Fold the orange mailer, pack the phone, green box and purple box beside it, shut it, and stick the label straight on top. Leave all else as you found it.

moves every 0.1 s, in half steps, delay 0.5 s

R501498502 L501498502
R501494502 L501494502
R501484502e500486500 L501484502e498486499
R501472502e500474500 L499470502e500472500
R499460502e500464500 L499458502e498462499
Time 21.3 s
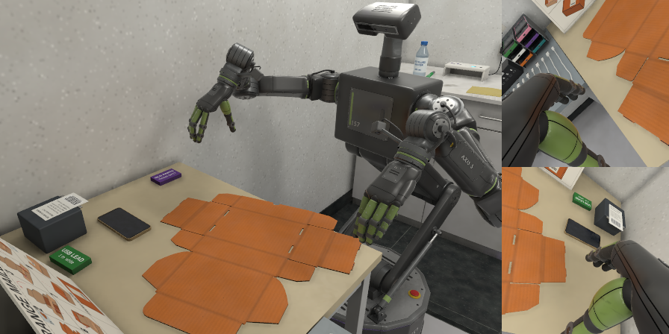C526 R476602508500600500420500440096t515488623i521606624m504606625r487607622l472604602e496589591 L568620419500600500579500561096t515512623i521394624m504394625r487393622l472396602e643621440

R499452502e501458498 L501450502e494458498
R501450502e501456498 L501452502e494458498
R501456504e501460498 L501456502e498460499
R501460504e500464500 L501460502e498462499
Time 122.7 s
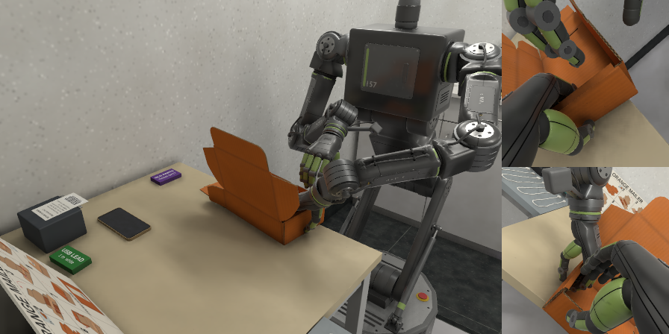C526 R548629468479593470448463423052t515514625i521581626m504580626r488581622l473583609e548631562 L535647453500600500564500424006t517455619i521433624m504435623r489435620l473430609e620585441

Lr500499500
R497498503
R495498503 L501496504
R497498503 Lm501506497
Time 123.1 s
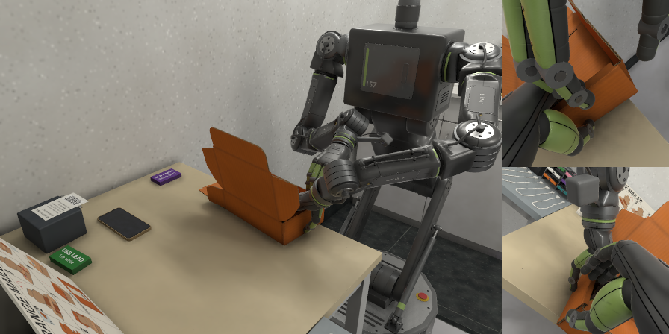C526 R550630465478593469447463424052t515514625i521581626m504580626r488581622l473583609e548631561 L535647453500600500564500424006t517455619i521433624m504435623r488435620l473430609e620585441

hold
hold
R489508518498492499500 Lt500493498m500507498
R479518531498484499500
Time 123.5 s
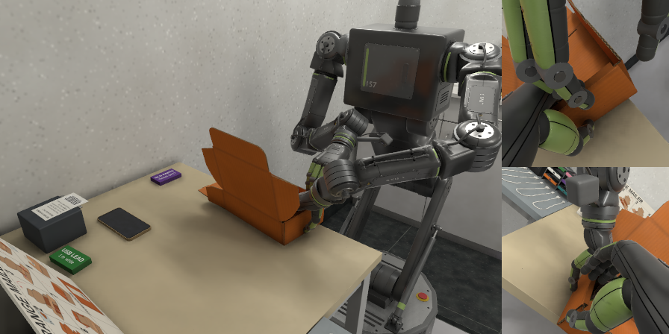C526 R549630465478593470447463424052t515514625i521581626m504580626r488581622l473583609e548631561 L535647453500600500564500424006t516455619i521433624m504435623r488434620l473430609e620585441

R482520528500486500500
R491520516 Lt500493497
R498522508500498500500
R499528504 Lm501507497
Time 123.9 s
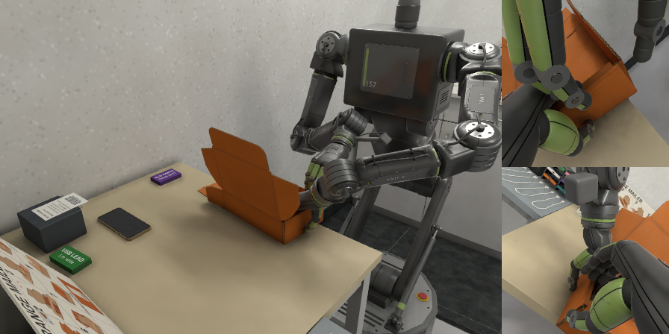C526 R549630465479593469448463423052t515514625i521581626m504580626r488581622l473583609e546631564 L535647453500600500564500424006t516455619i521433624m504435623r488434620l473430609e620585441

R499528502
Rm499497501 Lt500493496m501508496
Rm499496502 Lm500508496
Rm499495502
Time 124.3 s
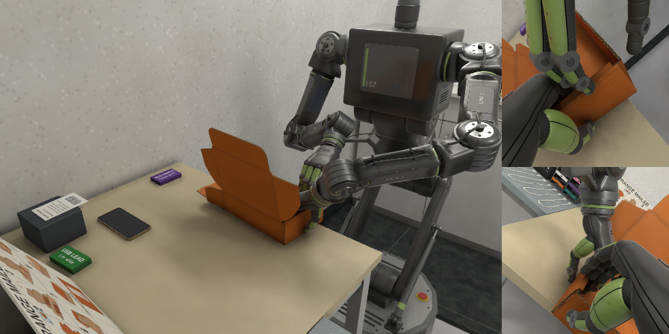C526 R546634470481592466454461420053t515514625i521581626m505582625r488581622l473583609e543631572 L535647453500600500564500424006t516455620i521433624m504435624r488434620l473430609e620585441

Lm500508496
Rm499494503 Li500502500
Rm500494503
Rm500494503 Lm501508496
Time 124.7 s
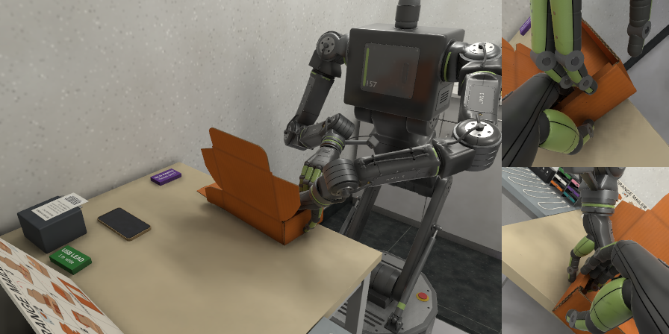C526 R546634470480591464455459421053t515514625i521581626m504583624r488581622l473583609e543632573 L535647453500600500565500424006t516455620i521433624m504435624r488434620l473430609e620586441

R498524501e532512503
Rm500493502e561522505
Re571522505 Lt501493496
R497526503e562514503 Li500501499m500508495
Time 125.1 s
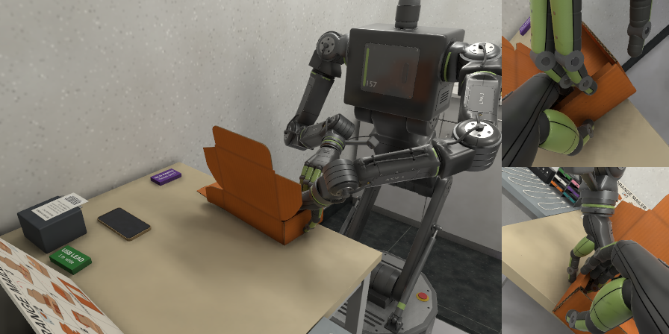C526 R546634470480591464455459421053t515513625i521581626m504583624r488581622l473583609e543632573 L535648453500600500564500424006t516455619i521433624m504435623r488434620l473430609e620586441

Re535506501
hold
Lt501493497
Lm501509496
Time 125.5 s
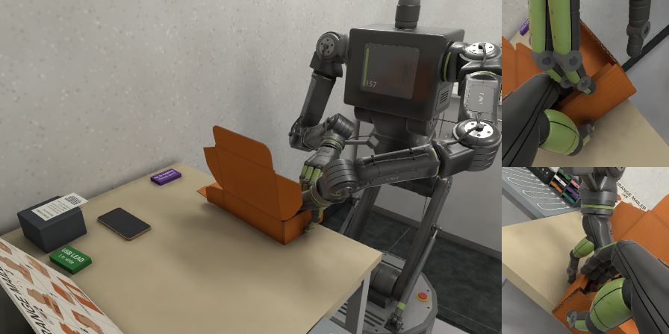C526 R546634469480591464455458421053t515513625i521581626m504581625r488581622l473583609e553635574 L535647453500600500564500424006t516455619i521434624m504436623r488434620l473430609e620586441

hold
R499522504t500492500i500507500m499502502r500507500l500507499
R499512504m499504502e490498491 Li500502500m501509497
R498502501m499505502e481494486
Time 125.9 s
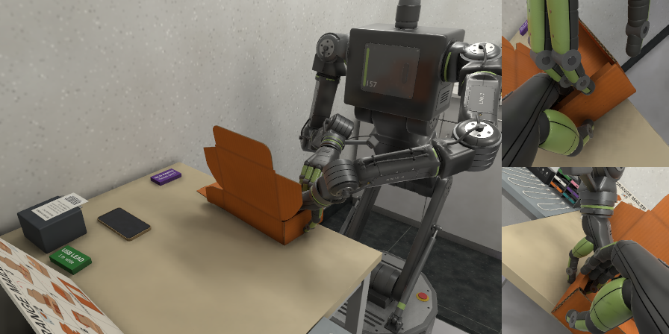C526 R546634469480591464456458421052t515513625i521581626m504581625r488581622l473583609e557636574 L535648453500600500564500424006t516455619i521433623m504436622r488434620l473430609e620586441

R496490501m499505502e478492483 Lt502493498m500509497
R488482505507494498500m500505501e452486485
R463484521516476500500m500503499e394466501
R435494534526458503500m501502498e366448521
R416498539530452504500 Lt500492497
R415500538530452504500m498505499 L504500507
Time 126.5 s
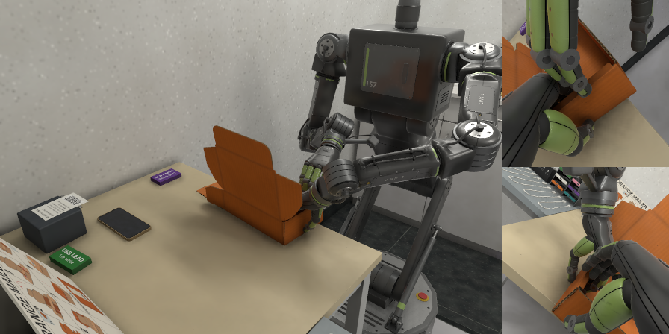C526 R545633470481592467455462420066t515506625i521587626m503586627r488588622l473590608e554635572 L535647453500600500564500424005t517455619i521434624m504436623r488434620l473430609e620585441

R421498538530452504500 L509498507m501507497
R425496537530452504500 L512498510
R426496535530452504500m500499500 L513498512m501506497
R423498537530452504500 L512500510t499493497m500506497
